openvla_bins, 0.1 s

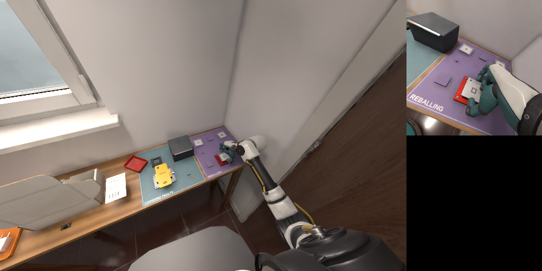R 115 118 759, -28 75 60, -41 -66 63, 30, tips 15 16 108, 16 78 108, 6 44 70, -10 41 62, -22 40 56. Base. Camera 647, 2 -70 -71

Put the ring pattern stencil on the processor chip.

128 128 128 128 128 128 76 128 128 128 128 128 128 128 128 128 128 128 128 128 128 128 128 128 128
